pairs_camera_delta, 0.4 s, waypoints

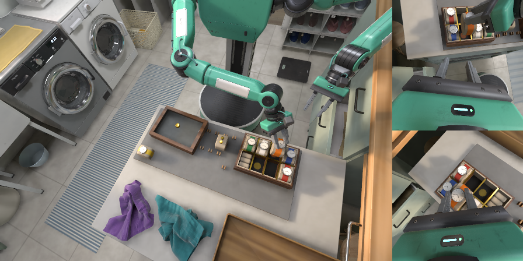R 340 51 754, 37 83 42, -88 45 -11, 34. L 463 -80 749, -26 78 57, -77 -53 36, 43. Camera 884, -12 -44 -89

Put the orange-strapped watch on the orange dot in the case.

R: position x=+5 y=+8 z=+19 rotation rx=-0.1 ry=+0.1 rz=-0.3 grip=-6 | L: position x=+0 y=+0 z=+0
